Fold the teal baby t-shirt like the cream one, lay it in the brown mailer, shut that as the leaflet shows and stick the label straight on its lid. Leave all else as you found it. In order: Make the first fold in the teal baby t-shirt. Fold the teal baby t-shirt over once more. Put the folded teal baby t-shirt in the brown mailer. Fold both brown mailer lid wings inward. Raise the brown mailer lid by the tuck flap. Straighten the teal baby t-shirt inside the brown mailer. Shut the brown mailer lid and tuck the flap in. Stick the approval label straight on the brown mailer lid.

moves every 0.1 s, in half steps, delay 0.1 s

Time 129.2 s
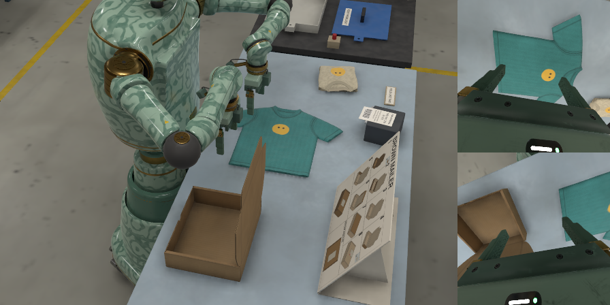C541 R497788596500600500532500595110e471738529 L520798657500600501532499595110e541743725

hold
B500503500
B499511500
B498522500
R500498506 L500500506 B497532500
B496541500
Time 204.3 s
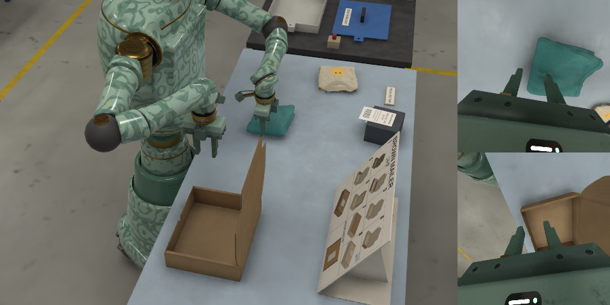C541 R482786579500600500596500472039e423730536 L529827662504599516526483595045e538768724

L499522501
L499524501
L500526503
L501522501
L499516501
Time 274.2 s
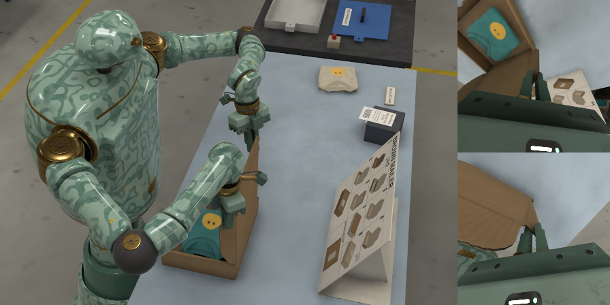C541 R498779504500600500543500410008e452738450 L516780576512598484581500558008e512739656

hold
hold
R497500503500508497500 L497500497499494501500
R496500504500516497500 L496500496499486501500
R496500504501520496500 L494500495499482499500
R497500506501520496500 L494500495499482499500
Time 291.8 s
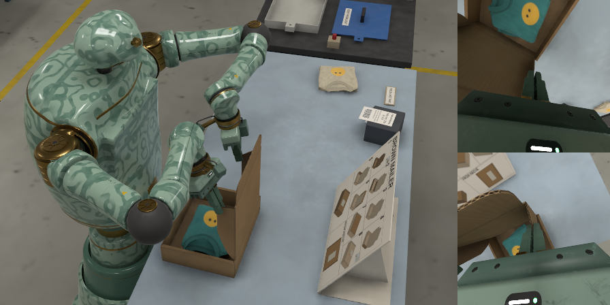C541 R494780516536591477447500415002e461722458 L506780568520598501500499600002e518723635

R504500507501518499500e513486518
R504500507501518499500
R503498508500518500500
R502498507500520500500
R504500507503520500500e512490519
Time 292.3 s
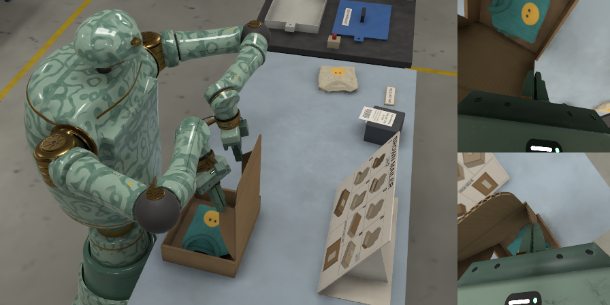C541 R495779517532590471434500425002e465720463 L506780568520598501500499600002e518723635

R504500507503518500500e509486514
R504498507500518500500e512488519
R503498506500516500500
R503500506501514499500
R502500504501512499500
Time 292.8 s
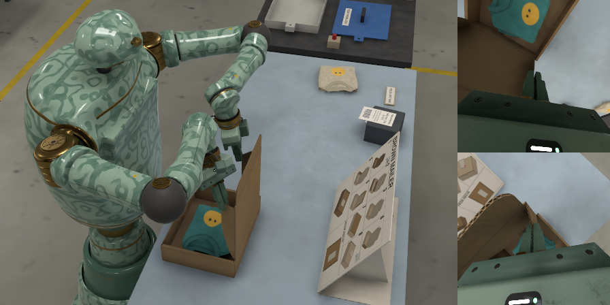C541 R496780519527590467422500438002e467718467 L506780568520598501500499600002e518723635

R503500503500508500500
R501498501501504501500
R500498503
hold
hold
R499498501501498499510 L497500500499500499510
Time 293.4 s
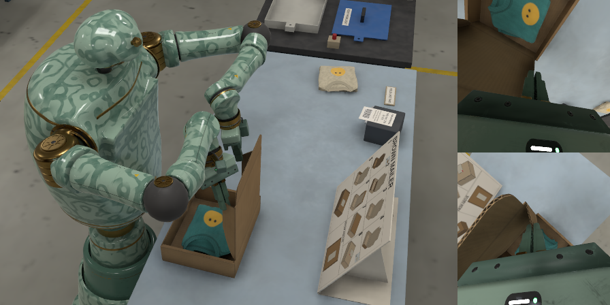C541 R497780519525590466420500440002e468718468 L506780568520598501500499600002e518723635

R497500500503496500512 L499500501499500499512
R494500497503492500500
R494500497501490501508 L499500501499502501507
R494498497501488501500 L499500504
R494498497503486503506 L500498506500500500507
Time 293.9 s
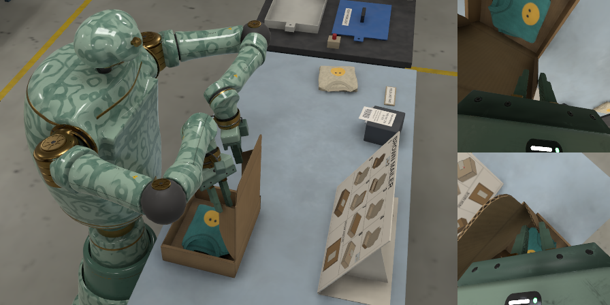C541 R496780518527591469424500435022e466718465 L506780568520598500501500600022e518723637

R494500495503486503500 L499498504
R493500493504486504506 L499500504500500500506
R493500493504484504500 L499500507
R494500495504482504507 L500498508500500500507
R494500495504484504500 L499498507
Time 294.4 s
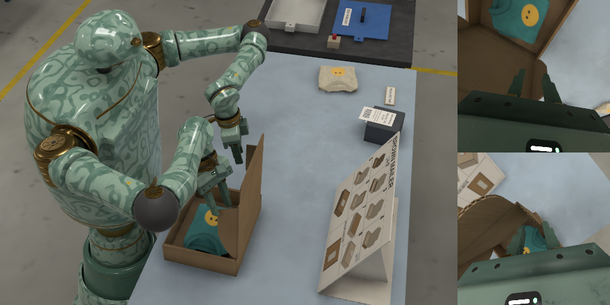C541 R494780517528593476434500425042e462719460 L506780570520598500501500600042e518723638

R496498496504486504500 L499498507
R496492496506492505500 L499494504
R496484499504498507500 L500486503
R497476500504500507500 L499476501
R497470500503500506500 L499470501
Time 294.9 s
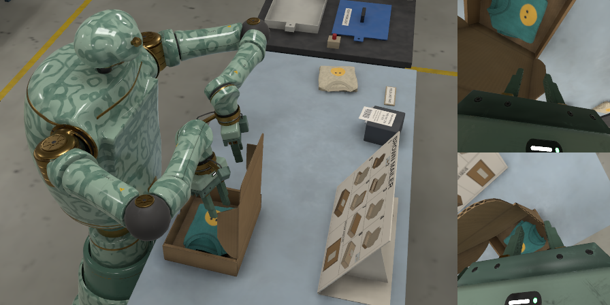C541 R493778516525595482440501420042e459719457 L506778571520598500500500600042e517721639

R497466500503500506500 L499466501e497478503
R497466500504500504500 L499466501e497480503
R500472500503500503500 L499474501e497484500
R499482499 L500482500
L500490500
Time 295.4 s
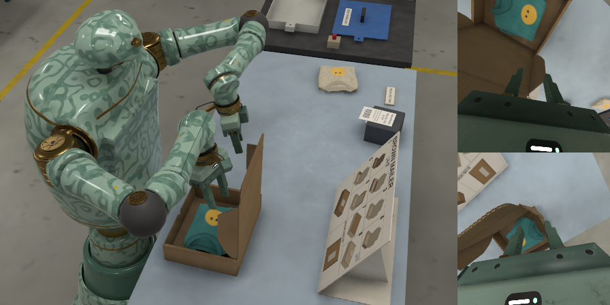C541 R493770516522596485441501420042e458715456 L506770571520598500500500600042e516716640

R499496501
hold
hold
R498500496504498501496 L502500507499502501496
R497500489507496501493 L506500514494502503493
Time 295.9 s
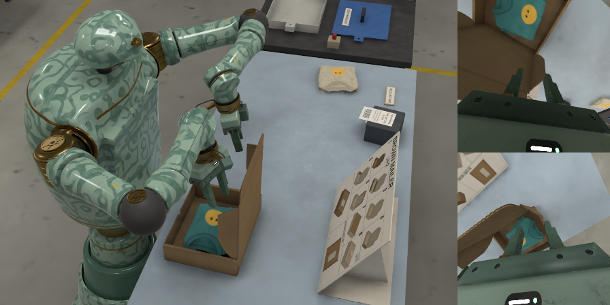C541 R493769516521597486441501419038e457715455 L506769572520598499501500600038e516716641

R495500482513494501495 L511498524490504507495
R494500478517492502494 L515498531488508510494
R492500471523490502500 L520500538483510512500
R490500466526488502496 L521500542479510513496
R490500466528486505500 L521498545478512515500
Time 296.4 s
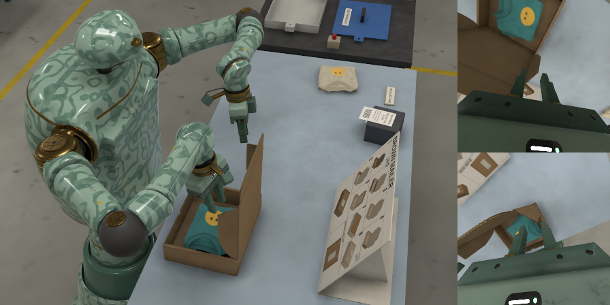C541 R491769509520598505447515416025e444722444 L511769580510598485507514599025e511725659

R492498468531484505495 L521498545476512516495
R492498471531484505500 L521498539476512516500
R494498475530486503496 L519498532476514516496
R497498480528486502500 L515496522478512515500
R500498489527488501497 L509498514479510513497
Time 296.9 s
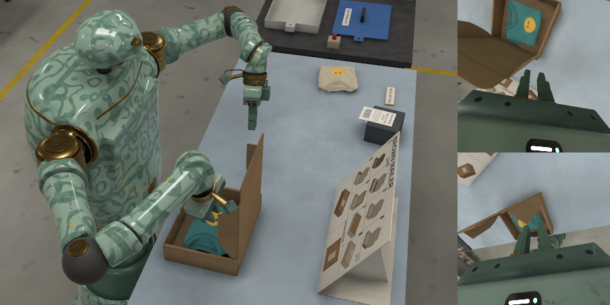C541 R490769502514593534458537417016e429730436 L516769589492593464514537592016e499732677

R501502496524490498500 L506502503480508509500
R504506501522492491500 L504506496478506506500
R506514505522494488500 L503514494475506504500
R506520505525494488496 L503520494472506504496
R504526504525494488500 L503526494472504504500
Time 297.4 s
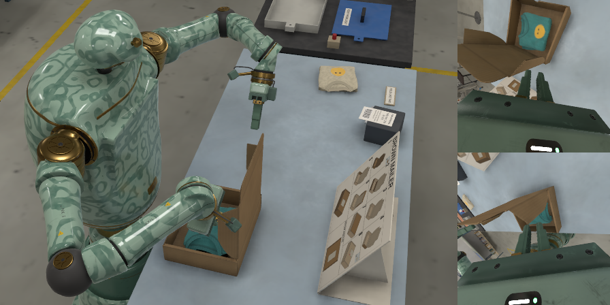C541 R491772502517582555468557425008e421736434 L517771589484582445517557580008e493737682

R506530503524494487500 L504528493473504505500
R506532503524494487500 L503530494475504504500
R504530504522496488500 L503532494476504502500
R504526504520496491500 L501528496479504502500
R503522503515496492497 L500524497482504502497
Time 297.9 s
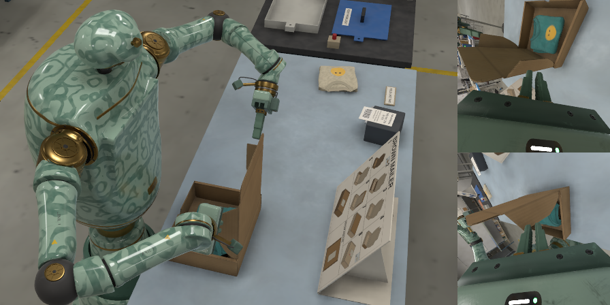C541 R493780503522567571479575437008e415743434 L518779587479567429518574564008e489742685

R501518501511498494500 L500518497487502502500
R501512501507498496497 L501512499493500502500
L500504500
hold
hold
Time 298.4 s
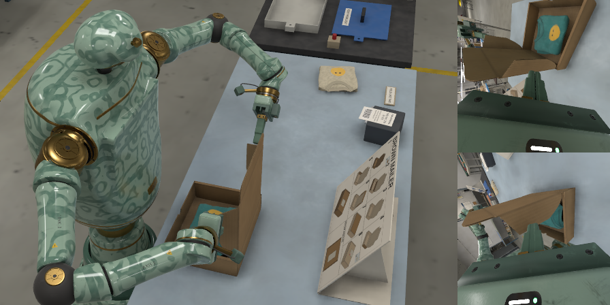C541 R493782503522562576482579441000e414745434 L518782586478562425517579559000e488743686

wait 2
R499500501 L499500499
R500500503 L498500496
R502500507 L497500492
R503500511 L495498490
R503498514 L494498486
R503498517 L495498485
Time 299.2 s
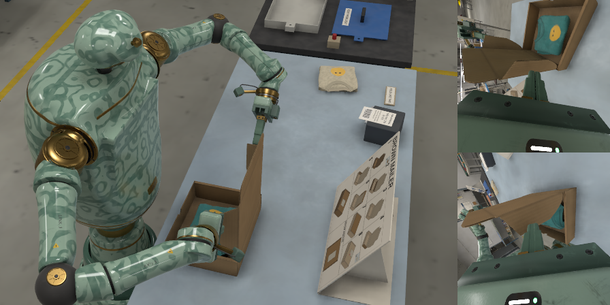C541 R494783505522562576482579441000e415746435 L517782585478562425517578559000e489744685

R503498517 L494500483
R505498518 L494500483
R505498518e514496502 L494498480499500499500
R505500518 L494498480
R505500518 L494498483
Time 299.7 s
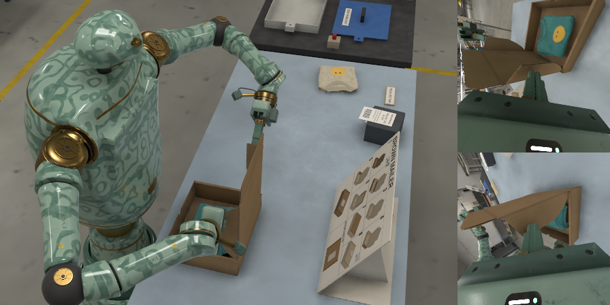C541 R495782510522562575482579441000e419746435 L516782580478562424518579559000e491746682

R505500518 L495500485
R505498515 L495500485
R502500513 L495500487
R502500510 L497500492
L497500494
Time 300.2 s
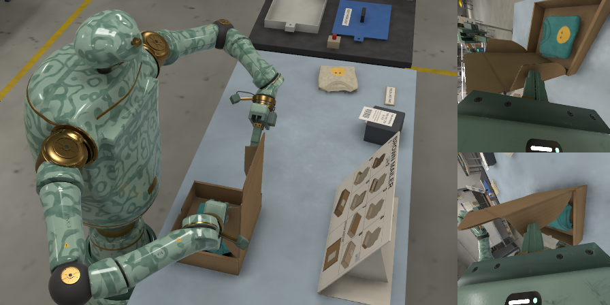C541 R496782514522562575482579441000e421747436 L515782576478562424518579559000e493747681

hold
hold
hold
R500498503 L499500499500502500500
R502498504 L497500497
R502498504501500499500 L497500494
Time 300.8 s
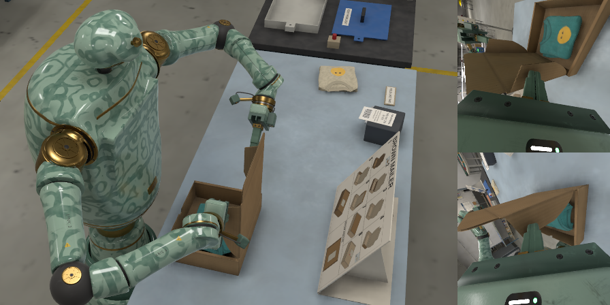C541 R496782514522562575482579441000e422747436 L515782576477562425518579559000e493747680

R502498504 L497500494
R500498506 L497500494
L497500494500500503500
R499500504 L496500496
R496502504 L494502500500500500500
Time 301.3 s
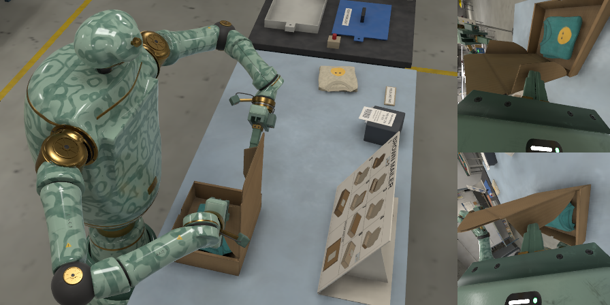C541 R497782515523561576482579441000e422747436 L514782575477561425517579559000e493747680

R490502505 L490504502
R487504505 L486504503
R486504506 L486506503
R486506506 L485506505
R485508505 L485508505
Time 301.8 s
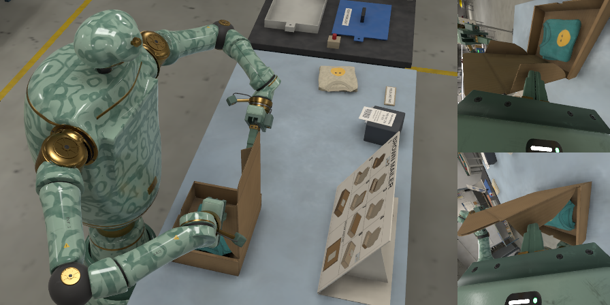C541 R494783516523561576482579441000e420747436 L512783575477561424518579559000e492747681

R483508506 L483506503
R483508506499500499500 L483508503
R482508508 L482508505
R479510508 L480508506
R479510508 L479510505
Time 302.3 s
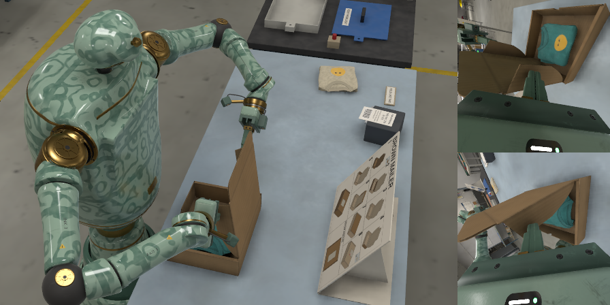C541 R490785517524561575483579441000e416747435 L507785577477561424518579559000e489746684

R479510508 L478510506
R479512508 L478512506
R476514508 L476512505
R476514508 L475514506
R476514508 L476514508
